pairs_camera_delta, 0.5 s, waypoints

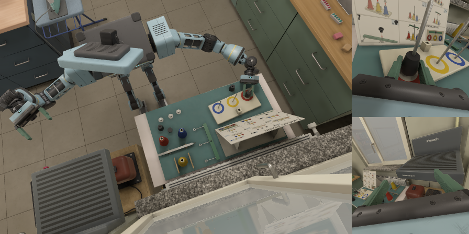R -617 48 893, 75 63 -18, -66 74 -15, 110. L 470 -148 1292, -9 100 -3, -99 -9 10, 38. Base. Camera 2037, -7 -29 -95

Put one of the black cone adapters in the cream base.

R: position x=+0 y=+0 z=+0 | L: position x=-1 y=+2 z=+0 rotation rx=+0.2 ry=+0.0 rz=+0.0 grip=+16 | base forward=+0 left=+0 turn_left=+0.0
